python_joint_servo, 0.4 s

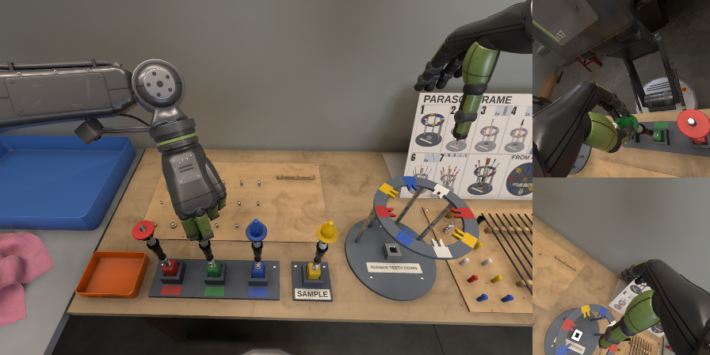R joints 108 63 -69 120 -96 97 -125, 423 -253 412, 0 0 -100, 100 0 0, 96, tips 15 -12 123, 21 106 124, 4 106 125, -13 107 122, -28 104 102. L joints 104 40 -104 107 136 -83 -94, 330 118 237, 0 1 -100, 90 44 0, 15, tips 20 -32 123, 23 -62 125, 5 -62 124, -10 -43 56, -22 -42 51. Torso joints 420. Base. Head 0 49. Camera 100 -1 620, 66 0 -75, 0 -100 0
right.servo_j([1.888, 1.099, -1.211, 2.087, -1.668, 1.699, -2.185])
right.gripper.move(0.096)
right.move_thumb(0.015, -0.012, 0.123)
right.move_index(0.021, 0.106, 0.124)
right.move_middle(0.004, 0.106, 0.125)
right.move_ring(-0.013, 0.107, 0.122)
right.move_little(-0.028, 0.104, 0.102)
left.servo_j([1.818, 0.690, -1.818, 1.868, 2.378, -1.450, -1.632])
left.gripper.move(0.015)
left.move_thumb(0.020, -0.032, 0.123)
left.move_index(0.023, -0.062, 0.125)
left.move_middle(0.005, -0.062, 0.124)
left.move_ring(-0.010, -0.043, 0.056)
left.move_little(-0.022, -0.042, 0.051)
torso.move(0.420)
base.move(0.000, 0.000, 0.000)
head.move(-0.001, 0.850)

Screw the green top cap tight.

right.servo_j([1.890, 1.097, -1.211, 2.085, -1.667, 1.701, -2.186])
left.servo_j([1.830, 0.671, -1.836, 1.856, 2.388, -1.466, -1.676])
left.gripper.move(0.000)
left.move_thumb(0.007, -0.058, 0.111)
left.move_index(0.021, -0.047, 0.119)
left.move_middle(0.005, -0.051, 0.119)
left.move_ring(-0.010, -0.042, 0.056)
left.move_little(-0.021, -0.042, 0.051)
torso.move(0.419)
